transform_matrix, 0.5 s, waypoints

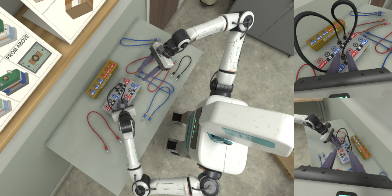R 467 -206 317, 54 46 -71, 64 -77 0, 50. L 579 -78 105, 37 -59 -72, -85 -53 0, 25. Base. Camera 372 87 1085, 6 -22 -97, -97 -23 0
right matrix: 0.543 0.643 0.540 0.467 0.452 -0.766 0.457 -0.206 0.708 -0.004 -0.707 0.317; gripper: 0.050
left matrix: 0.378 -0.850 0.367 0.579 -0.612 -0.527 -0.589 -0.078 0.694 -0.002 -0.720 0.105; gripper: 0.025
base: 0.000 0.000 0.000

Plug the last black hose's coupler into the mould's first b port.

right matrix: 0.543 0.642 0.540 0.467 0.452 -0.766 0.457 -0.205 0.708 -0.004 -0.707 0.317
left matrix: 0.385 -0.842 0.378 0.547 -0.606 -0.540 -0.585 -0.022 0.696 -0.004 -0.718 0.171; gripper: 0.050
